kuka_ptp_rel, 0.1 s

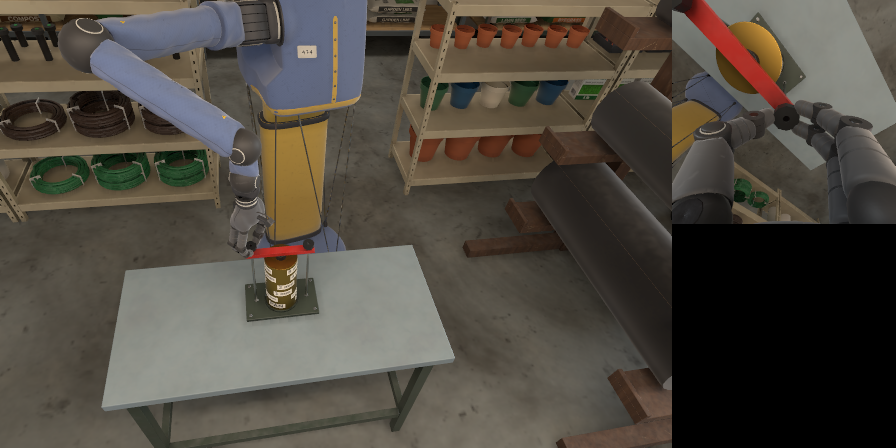R joints 115 56 -130 114 -68 5 -160, 668 -406 316, -1 0 -100, 56 -83 0, 22, tips 0 -23 175, 15 22 178, -15 21 178. Torso joints 931. Base. Camera 1536 -563 1345, -61 31 -73, 37 92 8

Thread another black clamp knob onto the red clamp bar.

PTP_REL {A1 -0.19, A2 -0.01, A3 -0.02, A4 -0.03, A5 0.13, A6 -0.14, A7 -0.01}
GRIP(7.1)
